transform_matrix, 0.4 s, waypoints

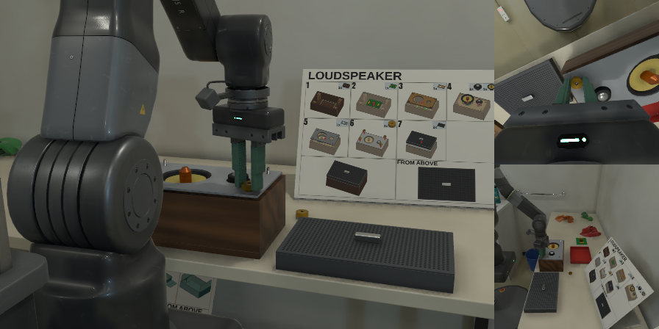R 414 -50 124, 0 0 -100, 32 95 0, 23. Base. Camera -392 -328 381, 91 32 -26, 32 -95 -1
matrix: -0.949 0.315 -0.003 0.414 0.315 0.949 -0.001 -0.050 0.003 -0.002 -1.000 0.124; gripper: 0.023
base: 0.000 0.000 0.000

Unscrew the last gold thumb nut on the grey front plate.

matrix: -0.965 0.261 -0.003 0.414 0.261 0.965 -0.001 -0.050 0.002 -0.002 -1.000 0.124; gripper: 0.034
base: 0.001 0.000 0.001
